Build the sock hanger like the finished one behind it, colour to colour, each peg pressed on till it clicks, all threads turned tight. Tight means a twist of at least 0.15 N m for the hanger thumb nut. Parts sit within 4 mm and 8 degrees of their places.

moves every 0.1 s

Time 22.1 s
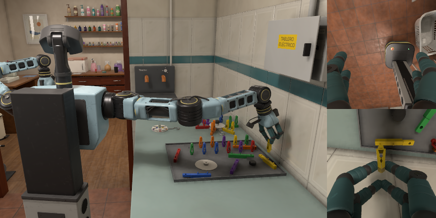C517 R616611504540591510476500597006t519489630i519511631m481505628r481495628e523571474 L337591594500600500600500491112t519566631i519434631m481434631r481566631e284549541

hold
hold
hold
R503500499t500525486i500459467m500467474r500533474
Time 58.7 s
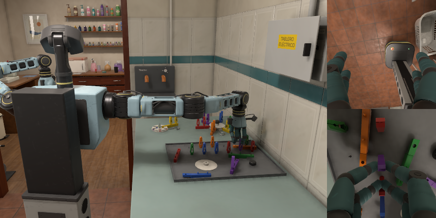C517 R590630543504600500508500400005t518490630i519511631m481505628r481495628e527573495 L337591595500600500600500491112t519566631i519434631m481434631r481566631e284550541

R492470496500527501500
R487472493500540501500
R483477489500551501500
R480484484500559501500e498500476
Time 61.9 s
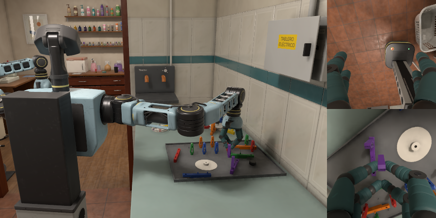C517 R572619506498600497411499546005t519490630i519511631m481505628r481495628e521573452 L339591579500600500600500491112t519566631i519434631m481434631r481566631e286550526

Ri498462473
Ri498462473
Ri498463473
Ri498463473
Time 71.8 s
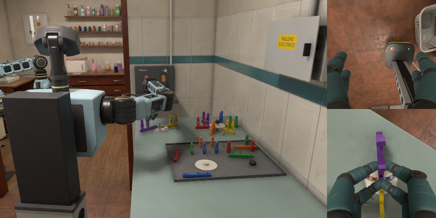C517 R477626617497600504446495584005t519490630i519511631m481505628r481495628e499577541 L339591580500600500600500491112t519566631i519434631m481434631r481566631e286550525

R500502500
R501504500
R501506500
R501507500
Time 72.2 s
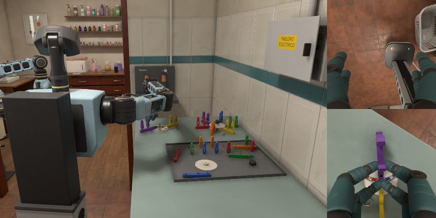C517 R477628617497600504446495584005t519490630i519511631m481505628r481495628e498578541 L339591580500600500600500491112t519566631i519434631m481434631r481566631e286550525

R500507500500502500500
R499506499500503500500
R499504499500503500500
R499502499501503500500
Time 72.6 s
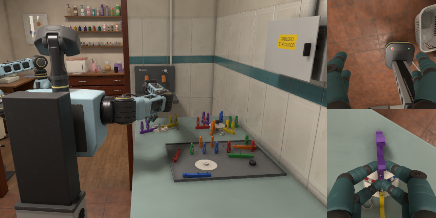C517 R477630618497600503448495585005t519490630i519511631m481505628r481495628e498579541 L339591580500600500600500491112t519566631i519434631m481434631r481566631e286550525

R500501499
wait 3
Rt500512495i500480491m500485492r500515492
Rt500499500i500499500m500499500r500499500
Rt500498500i500502500m500502500r500498500
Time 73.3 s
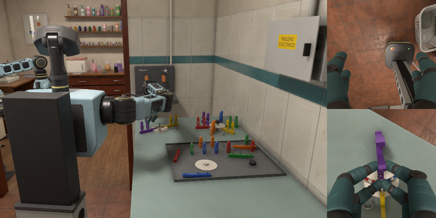C517 R477630618497600504449495586007t519489630i519512631m481506629r481494629e498579541 L339591580500600500600500491112t519566631i519434631m481434631r481566631e286550525

Rt500496500i500504500m500504500r500496500
Rt500493500i500508499m500510500r500492500
Rt500491500i500508499m500511501r500490501
Rt500495501i500505500m500510502r500491502
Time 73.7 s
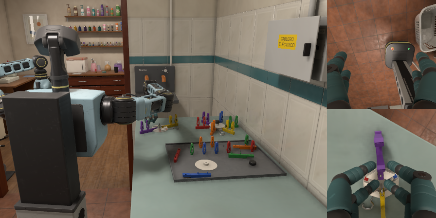C517 R477630618497600504449495586021t519482630i519519631m481514629r481487629e498579541 L339591580500600500600500491112t519566631i519434631m481434631r481566631e286550525

Rr500493502
Rm500504501
hold
R500497499
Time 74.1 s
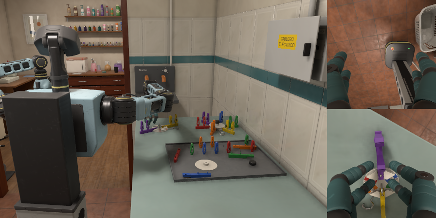C517 R477630618497600504449495586025t519480631i519521631m481520631r481480631e498579541 L339591580500600500600500491112t519566631i519434631m481434631r481566631e286550525

R500493499
R500486499
R500479499
R504473496
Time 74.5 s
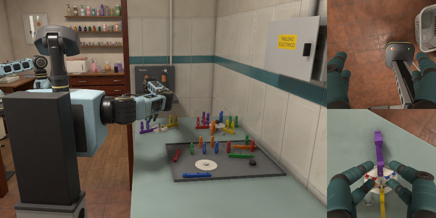C517 R477626618497600504449495586025t519480631i519521631m481520631r481480631e498578541 L339591580500600500600500491112t519566631i519434631m481434631r481566631e286550525

R509472493
R519475486499500500500
R530482479
R543489470499501500500
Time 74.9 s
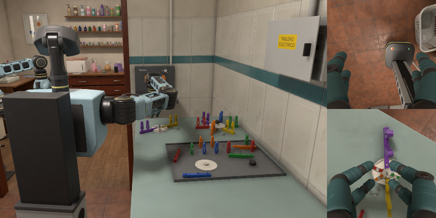C517 R483618613497600504449495586025t519480631i519521631m481520631r481480631e502575538 L339592580500600500600500491112t519566631i519434631m481434631r481566631e286550525

R555494463499502500500
R563498457499505500500
R567499454498508500500
R568500453498511500500
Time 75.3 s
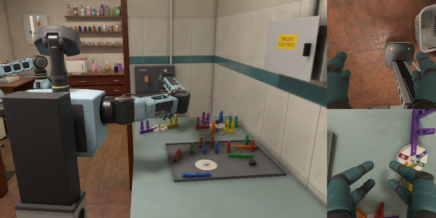C517 R503617600497600504454496589025t519480631i519521631m481520631r481480631e516575525 L339591580500600500600500491112t519566631i519434631m481434631r481566631e286550525

R568500453498512500500
R568500452498512500500
R567500452499511499500
R567499453499509499500
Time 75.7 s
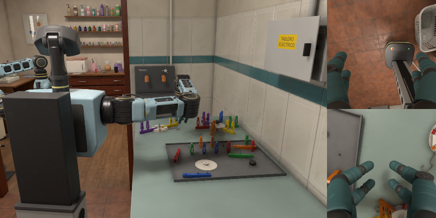C517 R525618584498600503466497594025t519480631i519521631m481520631r481480631e525575509 L339591580500600500600500491112t519566631i519434631m481434631r481566631e286550525

R567499453499508499500
R567499453498508499500
R567499453498508499500
R567500453499508499500
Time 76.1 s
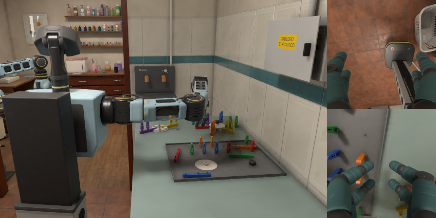C517 R546617568498600502475498597025t519480631i519521631m481520631r481480631e528574495 L339591580500600500600500491112t519566631i519434631m481434631r481566631e286550526

R567500453499508499500
R567499454499508499500
R566499454499507499500
R562500457499507499500
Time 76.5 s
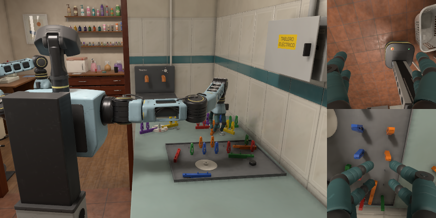C517 R568618553498600501483499599025t519480631i519521631m481520631r481480631e529573488 L339591580500600500600500491112t519566631i519434631m481434631r481566631e286550526

R555502461499506498500
R544505468499505498500
R531508477499504498500
R519509485
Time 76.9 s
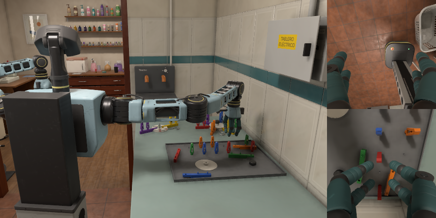C517 R582620542499600500489500599025t519480631i519521631m481520631r481480631e529573488 L339591580500600500600500491112t519566631i519434631m481434631r481566631e286550526

R509510493
R503508497
hold
hold
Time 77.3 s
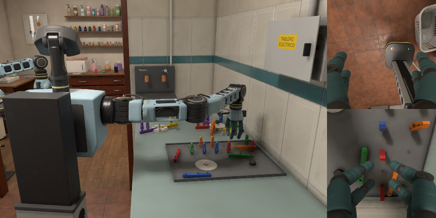C517 R584622542500600500489500599025t519480631i519521631m481520631r481480631e529573488 L339591580500600500600500491112t519566631i519434631m481434631r481566631e286550526

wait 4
R498498499
hold
hold
hold
R499505500
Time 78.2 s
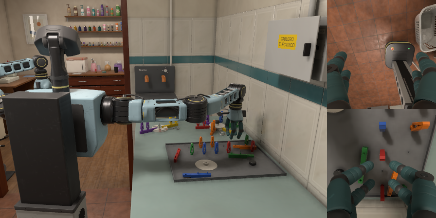C517 R584622542500600500489500599025t519480631i519521631m481520631r481480631e529573488 L339591580500600500600500491112t519566631i519434631m481434631r481566631e286550526

R499512500
R499521501
R499525501t500504500i500495500m500496500r500504500
R498523500
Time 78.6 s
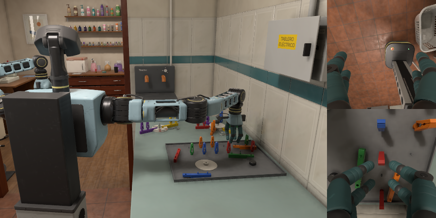C517 R584629542500600500489500599021t519482631i519519631m481519631r481482631e529574488 L339591580500600500600500491112t519566631i519434631m481434631r481566631e286550526

R499517499t500505500i500495500m500496500r500504500
R499510499t500505500i500495500m500496500r500504500
Rt500504500i500495500m500496500r500504500
Rt500505500i500495500m500496500r500504500
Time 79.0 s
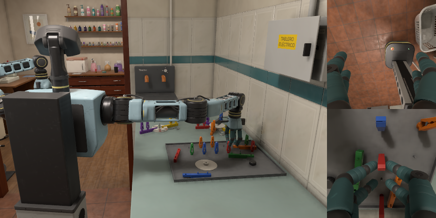C517 R584633542500600500489500599010t519487631i519513631m481514631r481486631e529575488 L339591580500600500600500491112t519566631i519434631m481434631r481566631e286550526

Ri500496500m500496500r500504500
Rt500504498i500493497m500495498r500505498
Rt500513494i500478489m500481491r500519491
Rt500521488i500466478m500471481r500529481
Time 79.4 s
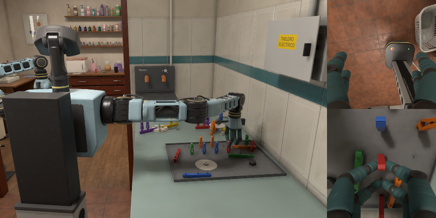C517 R584633542500600500489500599007t519489630i519512631m481506628r481495628e529575488 L339591580500600500600500491112t519566631i519434631m481434631r481566631e286550526

Rt500523486i500464475m500471480r500529480
Rt500524486i500464475
Rt500523487
hold
hold
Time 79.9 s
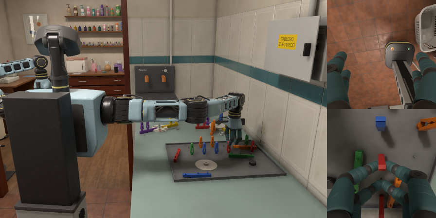C517 R584633542500600500489500599005t519490630i519511631m481505628r481495628e529575488 L339591580500600500600500491112t519566631i519434631m481434631r481566631e286550526

R499495499500499500500
R499490499500498500500
R498481500500494500500
R497471500500488500500
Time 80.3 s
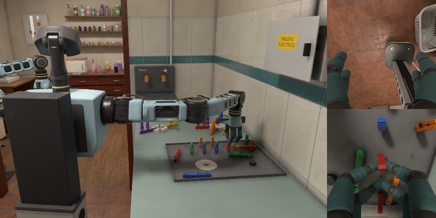C517 R583629542500600500486500599005t519490630i519511631m481505628r481495628e529574488 L339591580500600500600500491112t519566631i519434631m481434631r481566631e286550526

R490463501500479500500
R482459501500472500500
R468462500500467500500
R454469498500464500500
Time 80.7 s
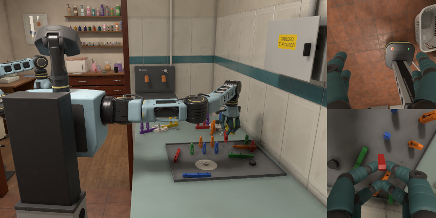C517 R577617543500600500456500590005t519490630i519511631m481505628r481495628e529572485 L339591580500600500600500491112t519566631i519434631m481434631r481566631e286550526

R439479495500466500500t500522488i500463474
R428489492500469500500e498494459
R421496491500472501500e496496461
R417499490500473502500e495498468
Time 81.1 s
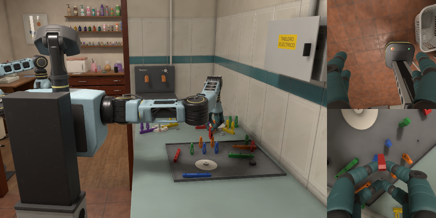C517 R555613542502600501428501569005t519490630i519511631m481505628r481495628e528570472 L339591579500600500600500491112t519566631i519434631m481434631r481566631e286550526

R416501490500473502500e495500473
R415501489499473502500
R416501489499474502500
R418500489499475502500
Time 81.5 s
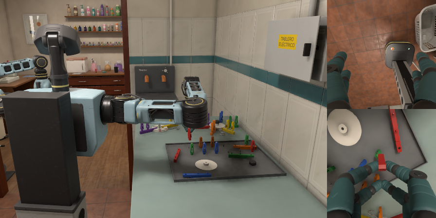C517 R528613540502600500411501545005t519490630i519511631m481505628r481495628e526570464 L339591580500600500600500491112t519566631i519434631m481434631r481566631e286550526

R426500489500477502500
R436500491500480502500
R452501492500485502500
R466501494499490502500
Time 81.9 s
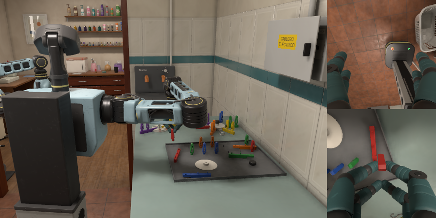C517 R509613538501600501403501525005t519490630i519511631m481505628r481495628e526569464 L339591580500600500600500491112t519566631i519434631m481434631r481566631e286550526

R480501496499494501500
R490500498
hold
R498500499500500501500
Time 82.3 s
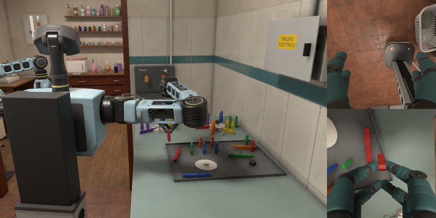C517 R505613538501600500402501521005t519490630i519511631m481505628r481495628e526569465 L339591580500600500600500491112t519566631i519434631m481434631r481566631e286550526

hold
hold
B496499500
R500499499 B484497500
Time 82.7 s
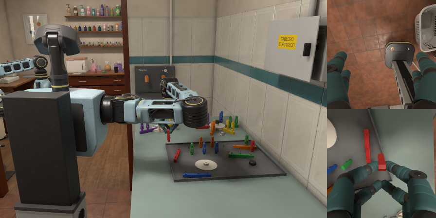C517 R505614537500600500402500521005t519490630i519511631m481505628r481495628e526569464 L339592579500600500600500491112t519566631i519434631m481434631r481566631e286550525

B470495500
B463493500
B468494500
B482497501
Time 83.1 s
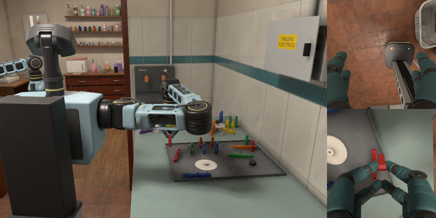C517 R506613520500600501402500521005t519490630i519511631m481505628r481495628e527569450 L340590562500600501600500491112t519566631i519434631m481434631r481566631e287550511

hold
hold
hold
hold
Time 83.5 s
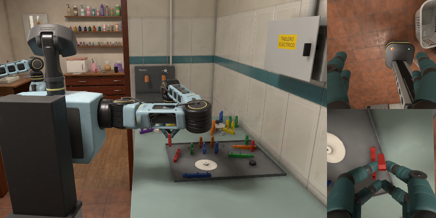C517 R506614524500600499402500521005t519490630i519511631m481505628r481495628e528569450 L340592566500600499600500491112t519566631i519434631m481434631r481566631e287550510

hold
hold
Ri500462473
hold
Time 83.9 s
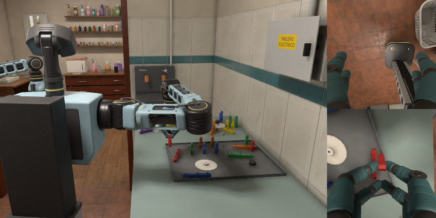C517 R506613522500600500402500521005t519490630i519511631m481505628r481495628e528569450 L340591564500600500600500491112t519566631i519434631m481434631r481566631e287550510

hold
hold
hold
R505501499501501501500t500525485i500458466m500469475r500532475
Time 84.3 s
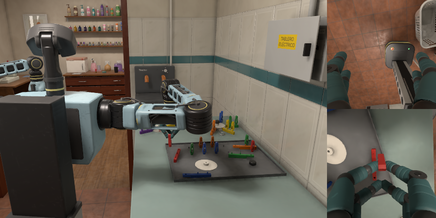C517 R506613522500600500402500521005t519490630i519511631m481505628r481495628e528569450 L340591564500600500600500491112t519566631i519434631m481434631r481566631e287550510

R510503501501501502500t500529482i500455460m500465470r500535469
R517507502501502504500t500529481i500455458m500464468r500536468
R521512502501502504500
R517518501502502503500
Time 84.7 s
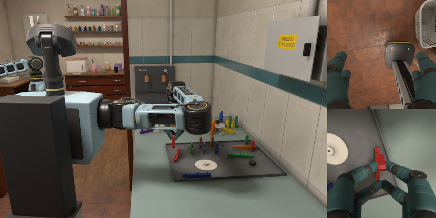C517 R511616523496600501403496523005t519490630i519511631m481505627r481496628e527569448 L340591564500600500600500491112t519566631i519434631m481434631r481566631e287550510

R511524500501502502500
R505525500501501501500
R502524500
R500520499
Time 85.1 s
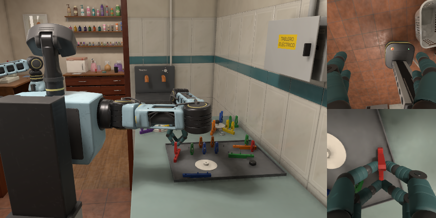C517 R514624524494600502403494524005t519490630i519511631m481505627r481496628e527568447 L340591564500600500600500491112t519566631i519434631m481434631r481566631e287550510

R500515499
R500512498
R500511499
R500512499
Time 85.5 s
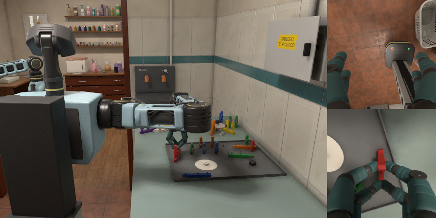C517 R513628523495600502403494524005t519490629i519511630m481505627r481496628e527568446 L340591564500600500600500491112t519566631i519434631m481434631r481566631e287550510

R500514500
R501514500
R501513500t500530480i500455461
hold
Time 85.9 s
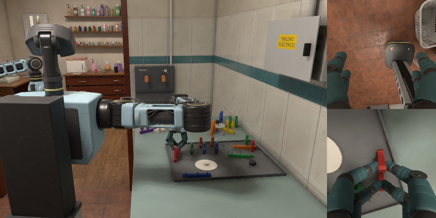C517 R513629524495600502403494524004t519491629i519511630m481505627r481496628e527568447 L339592564500600500600500491112t519566631i519434631m481434631r481566631e287549510

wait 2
R501508499t500523487i500463474m500471478r500529478
R501507499t500508496i500485493m500489494r500511494
R501505499t500499500i500501500m500501500r500499500 L502499500
R501502499t500497500i500503500m500503500r500497500
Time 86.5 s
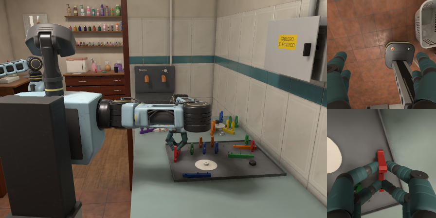C517 R513630524494600502403494524007t518490628i519513631m481506628r481494628e527568447 L340592564500600500600500491112t519566631i519434631m481434631r481566631e287550510

R501497499t500495501i500504500m500505500r500495500
R500490499t500491502i500506500m500509502r500490502
R499480498t500491502i500506500m500510502r500490502e499502498
R499473498t500495501i500504500m500509502r500491502e500504498
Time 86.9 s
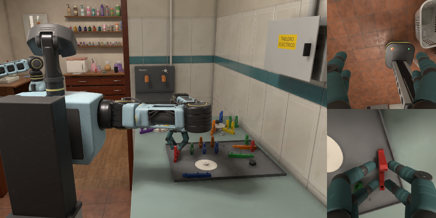C517 R514628524495600502403494524021t518482630i519519631m481514629r481486629e527568447 L340591564500600500600500491112t519566631i519434631m481434631r481566631e287550510

R500468499
R502467499500501500500m500504501r500496501
R509473499500503499500t500500501
R519480498500507498500
